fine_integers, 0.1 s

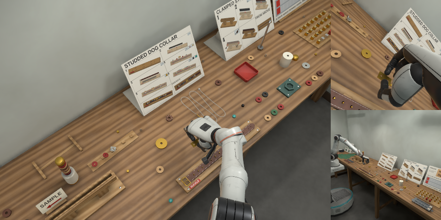R 472 -401 116, 7 -7 -99, 100 -3 7, 6, tips 25 46 155, 26 83 157, 9 63 96, -15 59 85, -31 57 77. Base. Camera 113 120 1361, 39 -36 -85, -68 -73 0
47230,-40142,11557,21870,21115,-40,616,2481,4562,15460,2583,8336,15736,921,6281,9556,-1451,5905,8522,-3077,5699,7712,0,0,0

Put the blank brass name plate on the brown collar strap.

43229,-43250,9585,22039,21458,74,0,2523,5017,15298,2660,7845,15506,921,6282,9547,-1478,5942,8504,-3020,5691,7703,-17,0,0
